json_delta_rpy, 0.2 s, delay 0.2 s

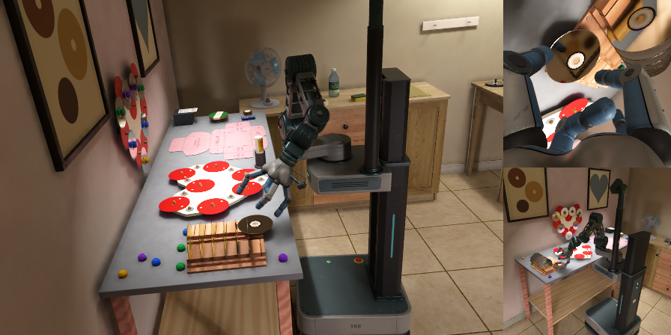R 353 419 105, 60 19 -78, 79 0 61, 130, tips 0 -74 158, 29 0 158, 0 74 158, 24 0 98. Base. Camera 240 1659 793, 9 -91 -41, -99 -6 -9

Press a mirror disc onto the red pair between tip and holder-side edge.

{"arm": {"position": {"x": 4.1, "y": 2.0, "z": -3.2}, "rotation": {"roll": 8.2, "pitch": 5.1, "yaw": -9.0}}}
